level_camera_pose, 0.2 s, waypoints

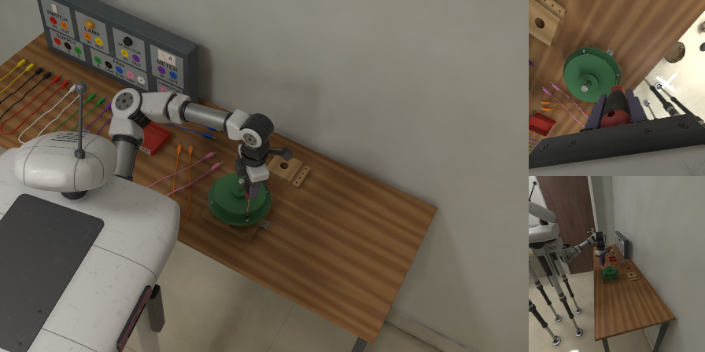R 72 1346 1032, -1 100 0, 34 0 -94, 33. Base. Camera 1569, 6 78 62, 100 -8 0
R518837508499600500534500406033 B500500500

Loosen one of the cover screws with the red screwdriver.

R518837508500600500494500400000
